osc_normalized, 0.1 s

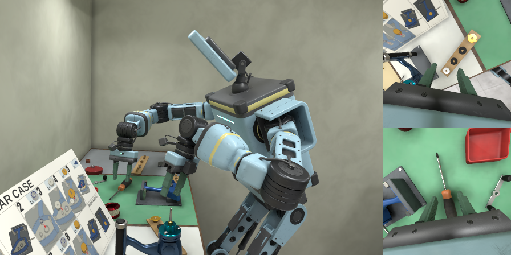R 560 -134 57, 11 19 -98, 87 -49 0, 48. L 444 279 167, 29 2 -96, -81 -53 -25, 50. Base. Camera 660 1098 540, -30 -93 -19, -95 30 7

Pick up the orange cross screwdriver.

[0.000, 0.000, 0.000, 0.000, 0.000, 0.000, 0.13, 0.000, 0.000, 0.000, 0.000, 0.000, 0.000, 0.09, 0.000, 0.000, 0.000]
